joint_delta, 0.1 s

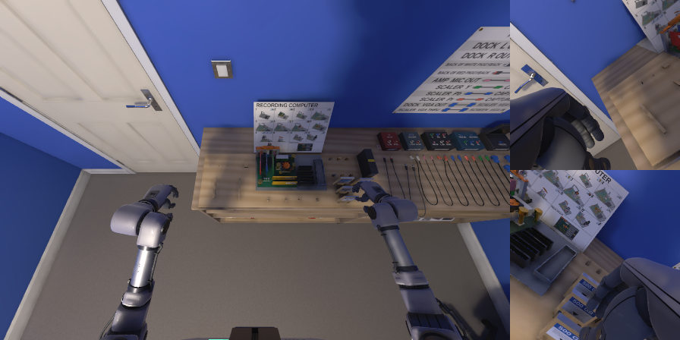R joints -10 38 97 34 -46 6, 444 -478 150, 3 0 -100, 100 0 3, 20, tips 15 29 125, 22 64 125, 5 64 125, -11 41 66, -27 38 59. L joints -15 20 130 11 -77 15, 391 330 246, 0 0 -100, -100 -3 0, 21, tips 15 -29 125, 22 -65 125, 5 -64 125, -11 -40 66, -27 -37 59. Torso joints 776. Base. Head 0 66. Camera 220 0 926, 41 0 -91, 0 -100 0

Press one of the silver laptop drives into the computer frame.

R507485480499509482499t500500500i500500500m500500500r500500500l500500500 L500501500500500500499t500500500i500500500m500500500r500500499l500500499
